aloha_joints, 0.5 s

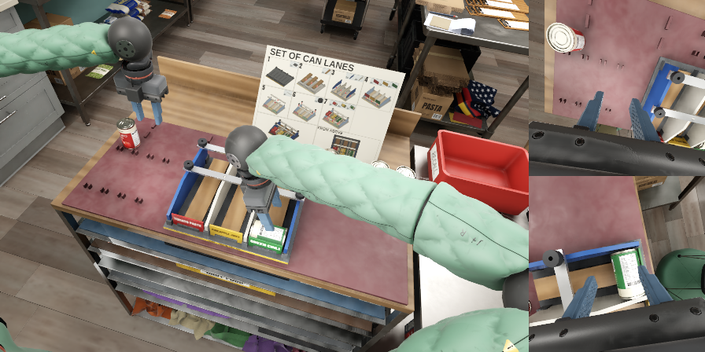R joints 127 35 -114 123 -74 91 -24, 611 -126 114, 8 -33 -94, -97 -23 0, 62. L joints 113 57 -92 115 -71 100 -105, 657 272 196, 0 0 -100, 26 -97 0, 40. Torso joints 527. Camera 190 -282 756, 60 27 -75, 48 -87 7
[1.980, 0.992, -1.602, 2.006, -1.237, 1.751, -1.837, 0.37, 2.213, 0.610, -1.998, 2.145, -1.293, 1.595, -0.423, 0.57, 0.527]

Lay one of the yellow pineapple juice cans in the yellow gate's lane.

[1.980, 0.992, -1.602, 2.006, -1.237, 1.751, -1.837, 0.37, 2.214, 0.610, -1.995, 2.143, -1.287, 1.600, -0.425, 0.57, 0.527]
